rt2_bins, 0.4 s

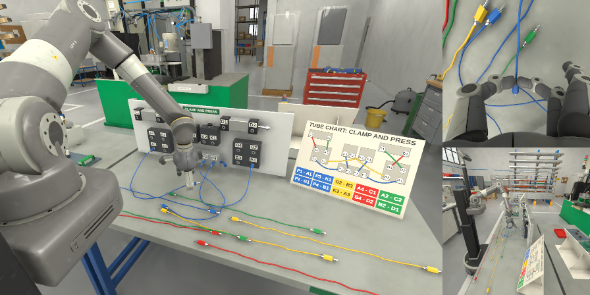R 535 -79 840, 3 1 -100, 89 45 4, 1, tips 0 -13 158, 30 99 174, 0 11 160, -30 99 175. Base. Camera -166 -378 1392, 87 19 -45, 21 -98 -2

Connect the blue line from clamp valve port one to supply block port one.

0 141 140 177 127 130 178 255 128 129 128 128 125 130 128 126 126 128 126 129 128 128 128
